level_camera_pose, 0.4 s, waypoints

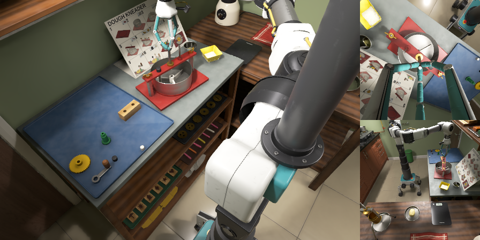R -78 614 909, -3 100 -3, -63 -4 -78, 4, tips 0 -8 198, 7 4 199, -7 4 199. Base. Camera 1677, -4 78 63, 100 5 0
R480654477497600497437496422004t500500500i500500500m500500500 B500500500

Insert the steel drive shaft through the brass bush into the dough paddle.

R480669477497600499437497422036t500522492i467481481m532481482
